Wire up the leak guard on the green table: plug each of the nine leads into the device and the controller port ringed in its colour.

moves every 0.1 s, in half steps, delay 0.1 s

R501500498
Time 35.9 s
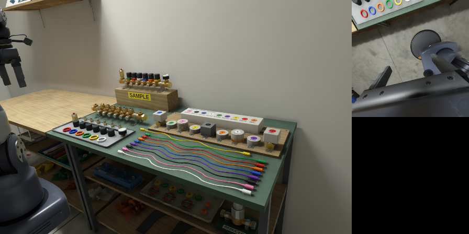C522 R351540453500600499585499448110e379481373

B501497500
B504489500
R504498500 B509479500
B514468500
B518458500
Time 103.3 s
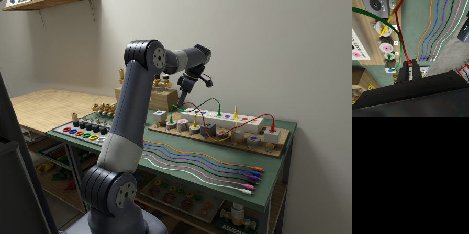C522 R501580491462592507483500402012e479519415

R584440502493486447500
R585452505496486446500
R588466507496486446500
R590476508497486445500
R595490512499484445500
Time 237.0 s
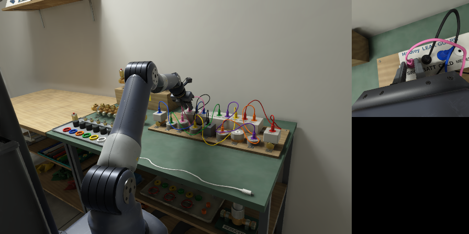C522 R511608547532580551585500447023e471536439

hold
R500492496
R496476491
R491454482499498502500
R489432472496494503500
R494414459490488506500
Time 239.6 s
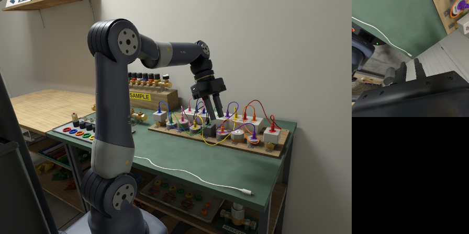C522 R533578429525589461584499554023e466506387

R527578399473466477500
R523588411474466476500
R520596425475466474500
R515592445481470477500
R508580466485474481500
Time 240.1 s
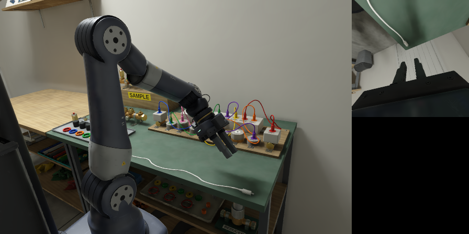C522 R540600403555570454564500577023e464504382

R504562484491482487500
R501546494496492494500
R502530496
R501516498
hold
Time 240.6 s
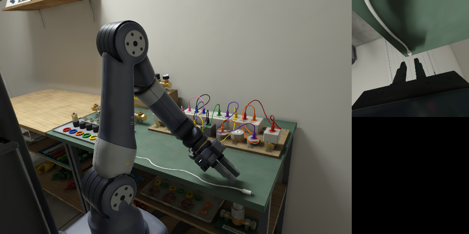C522 R541615398567560458553500585023e472507391

R498502499
hold
hold
hold
R516510490500500500495
R531520480
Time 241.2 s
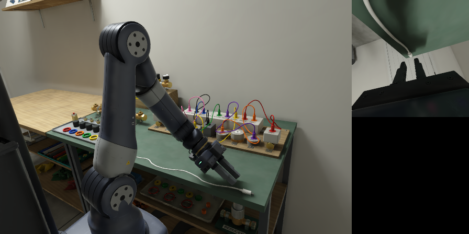C522 R541616398567561458553500585023e472508392

R533530479
R527534482
R517526489
R507516495
R501506498
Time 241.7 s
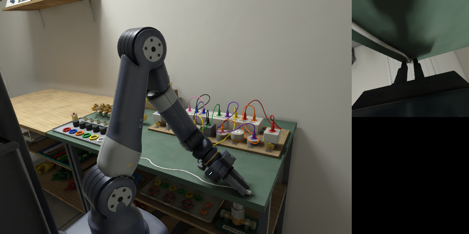C522 R548624394567561458553500585018e481511395

hold
hold
R500500500500500500482
hold
hold
hold
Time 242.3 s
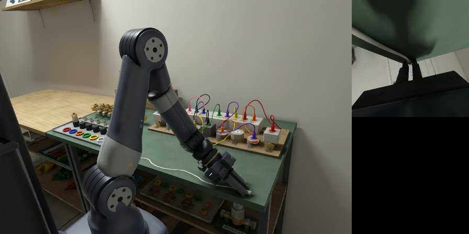C522 R548624394567561457553500585012e482512396

R500488500
R499468502
R501448507503504504500
R502432514505510507500
R502424528511518514500
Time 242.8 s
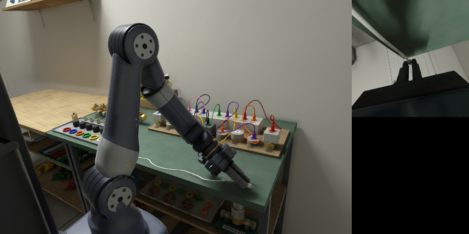C522 R548618395566562457554500584011e477509392

R502418544516524522500
R505420561522530527500
R506426572528534528500
R507434580531536527500
R507442582534536526500
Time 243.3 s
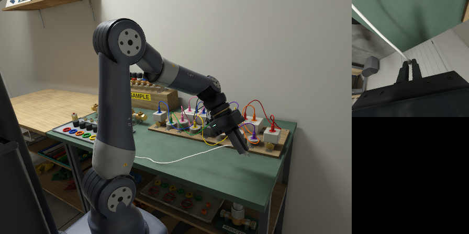C522 R549597408542579456573500569011e470506386

R510452581535538524500
R512460582537538521500
R512468582537536519500
R511474580539536516500
R513480581541538512500
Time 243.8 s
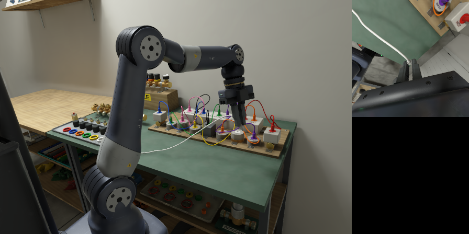C522 R552584433508597479593500536011e481510393

R513486581540538509500
R515494577541536507500
R514500574541536503500
R514504574542538501500
R513512572543538499500
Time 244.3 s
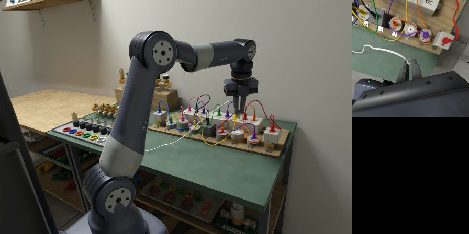C522 R555582455500599515600500502011e487514396

R515522568543538495500
R515532564540536491500
R514544556539536489500
R513560549539536486500
R510568537531528489500
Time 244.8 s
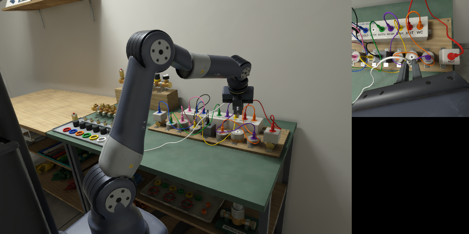C522 R559589471513588546596501472011e486513395

R508570520514516494500
R503558508505506496500
R499540502
R498518499
R499508497
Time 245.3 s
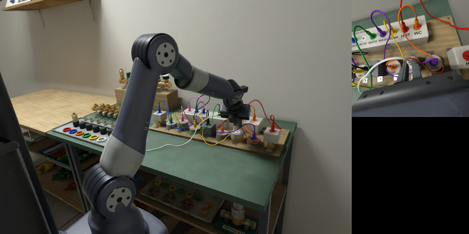C522 R561605477525579555591500458011e488515399

hold
R498500499
hold
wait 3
R498504499
R498510499
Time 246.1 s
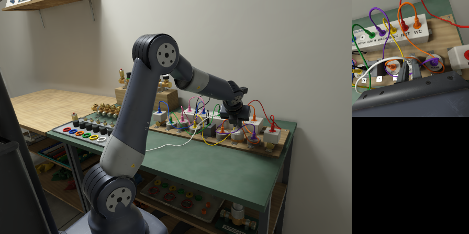C522 R561606477525579555591500459011e489515399

R498512499
R500510500
R500514500
R498518499
R499524497
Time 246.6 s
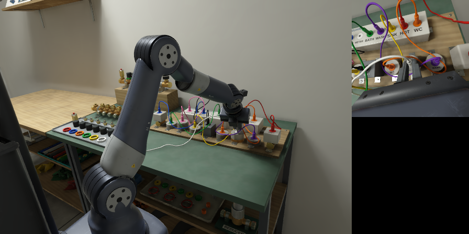C522 R561609477525579555591500459011e490516400

R499532497499500502500
R498536499
R498532499
R500534500
R500532500
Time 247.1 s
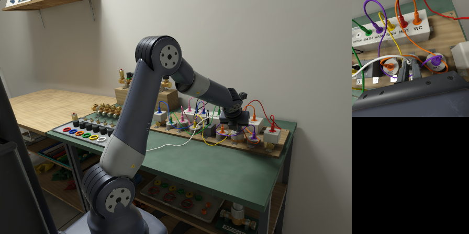C522 R560611477527578557591500458011e491517401

R500522500
R500512500
R500504500
R498498499
R499496497
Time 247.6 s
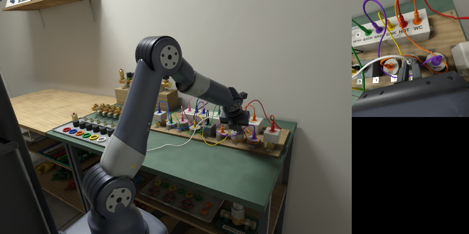C522 R560611477526579556591500458011e490517401

hold
hold
R499496497500500500513
hold
hold
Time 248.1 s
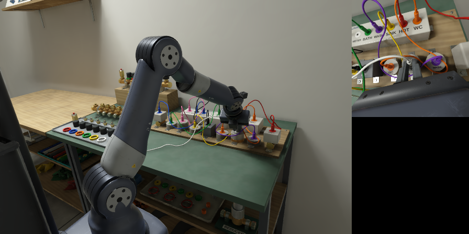C522 R561611477525579555591500458017e490517401

hold
R497492496
R496478491
R492458485497502501500
R488436480495504502500
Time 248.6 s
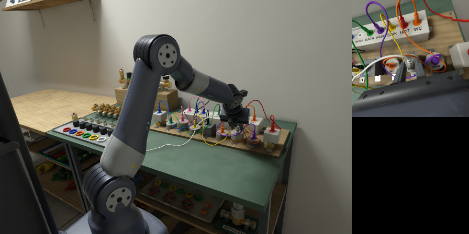C522 R560608476525580555591500458024e489516400

R477418479490506506500
R464404477481512511500
R447398475472520515500
R430406480468524519500
R412420484465526525500
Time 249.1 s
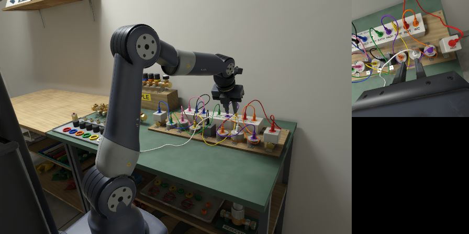C522 R552587471524588542587500450024e478509393

R396440488464528527500
R384460490465528529500
R376478493466528532500
R372496495468526536500
R369512498469526538500
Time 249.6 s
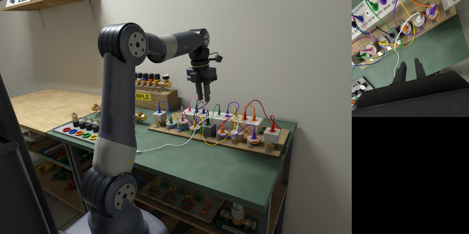C522 R525572467507600507571500429024e470508395

R368526500471526539500
R369538501474526538500
R374548501476526539500
R380556502479526541500
R385566502481526542500
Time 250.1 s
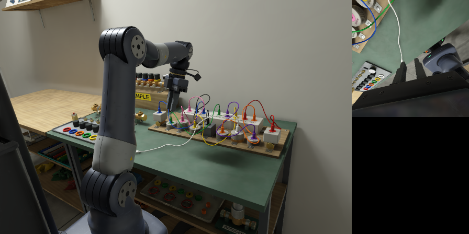C522 R487580467469594482549500413024e468510402

R392574501483526543500
R402584502484528544500
R413592503486528545500
R431592503490526542500
R456584502493522537500
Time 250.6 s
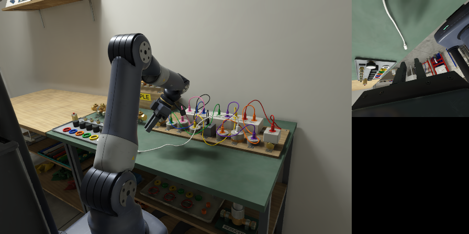C522 R461602467433572481526499404024e470514411

R477566502496516525500
R488548501500508513500
R495528497
R499516497500502500500
R501506498
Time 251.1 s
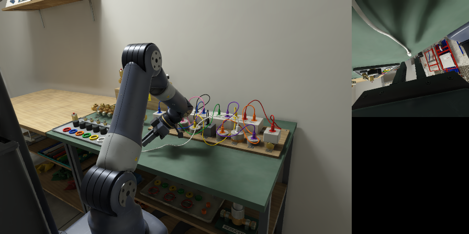C522 R456615467421560486517500401024e476521420

hold
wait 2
R482510495500500500494
R463522493
R459530493
R465534493
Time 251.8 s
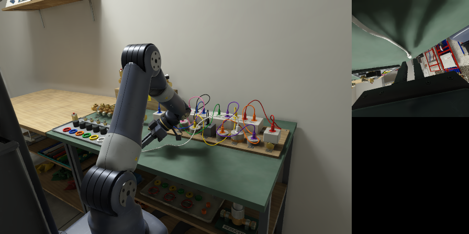C522 R453618467421560487517500401018e475522421

R479528496
R490516497
R498506499
hold
hold
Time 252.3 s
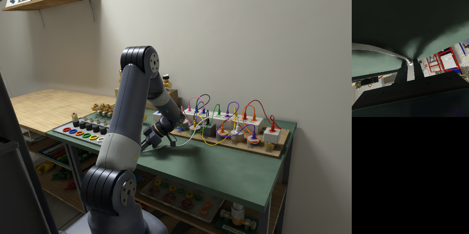C522 R447624466421560487517500401018e474524424

R501502498501500498482
hold
hold
hold
hold
hold
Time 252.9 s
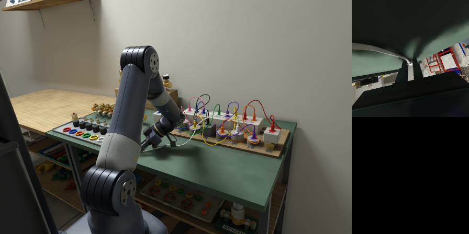C522 R448624466421560486517500401012e474523424

hold
hold
R502490501
R504470502
R511444505502500496500
R523422512504500488500
